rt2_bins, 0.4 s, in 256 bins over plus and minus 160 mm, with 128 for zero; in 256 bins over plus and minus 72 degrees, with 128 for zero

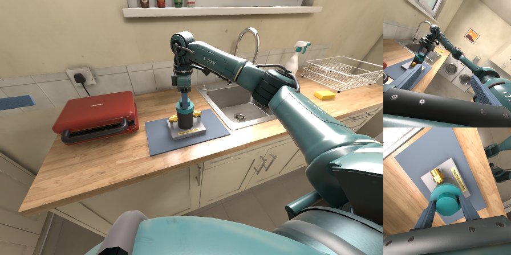R 576 -188 155, -1 0 -100, -94 33 1, 53. L 399 183 336, 11 -99 -7, -92 -13 37, 110. Camera 107 -31 460, 69 -27 -67, -37 -93 0

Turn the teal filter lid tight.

0 128 128 128 129 128 213 132 128 128 128 128 128 128 0
